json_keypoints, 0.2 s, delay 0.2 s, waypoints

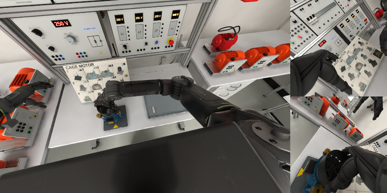R 386 160 205, 1 -2 -100, 35 94 -2, 81, tips 13 -14 102, 17 95 100, 3 93 104, -11 90 102, -23 88 86. L 429 382 337, 38 -18 -91, -82 38 -42, 81, tips 13 10 103, 18 -89 104, 3 -90 105, -11 -90 102, -24 -88 86. Base. Camera 118 -11 721, 49 -10 -86, -20 -98 0
{"right": {"points": [385.6, 162.8, 325.2, 368.6, 113.3, 206.1, 403.8, 207.5, 204.3], "thumb": [12.8, -13.5, 101.5], "index": [17.4, 95.1, 99.7], "middle": [3.2, 93.4, 103.9], "ring": [-10.8, 90.2, 102.1], "little": [-23.4, 87.7, 85.8]}, "left": {"points": [383.9, 403.2, 446.0, 388.0, 401.1, 316.0, 470.9, 362.8, 358.1], "thumb": [12.7, 10.3, 103.3], "index": [17.7, -89.0, 104.3], "middle": [3.3, -89.5, 105.3], "ring": [-10.6, -90.1, 102.1], "little": [-23.6, -87.9, 85.7]}, "base": [0.0, 0.0, 0.000]}

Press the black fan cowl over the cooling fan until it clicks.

{"right": {"points": [385.1, 162.2, 317.0, 368.2, 112.9, 197.8, 403.2, 206.7, 196.1], "thumb": [10.0, -0.2, 104.5], "index": [17.3, 89.3, 101.8], "middle": [3.4, 83.2, 105.5], "ring": [-9.7, 80.4, 104.8], "little": [-23.3, 88.3, 85.0]}, "left": {"points": [384.0, 403.3, 446.0, 388.0, 401.4, 316.0, 471.0, 363.1, 358.0]}}
